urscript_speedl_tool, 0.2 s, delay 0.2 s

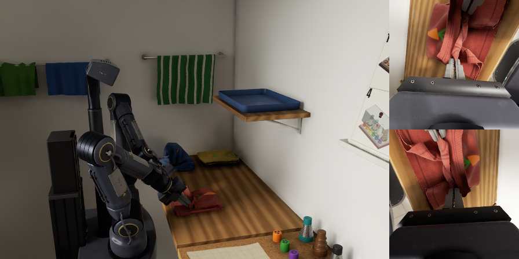R -37 689 1338, 61 72 32, 74 -66 8, 2. L -74 690 1454, 69 72 -3, -67 63 -39, 3. Base. Camera 729, 0 27 96, 100 1 0

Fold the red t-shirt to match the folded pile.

speedl(in_tool([0.000, 0.000, 0.000, 0.00, 0.00, 0.00]), a=5) # right
rq_move(246) # right
speedl(in_tool([0.000, 0.000, 0.000, 0.00, 0.00, 0.00]), a=5) # left
rq_move(255) # left
set_base([0.000, 0.000, 0.00])
